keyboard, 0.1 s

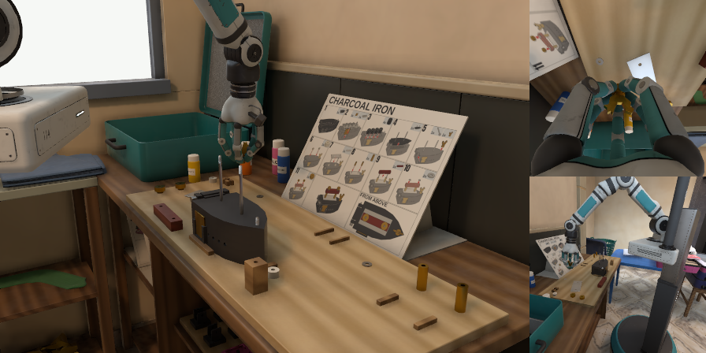R -59 296 1172, -4 99 12, -88 -10 46, 15, tips 0 -16 147, 16 -5 147, 10 13 147, -9 12 147, -13 -4 147. Base. Camera 428, 0 29 96, 100 1 0

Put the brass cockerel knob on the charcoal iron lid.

> d3 r9 s26 q1 x14
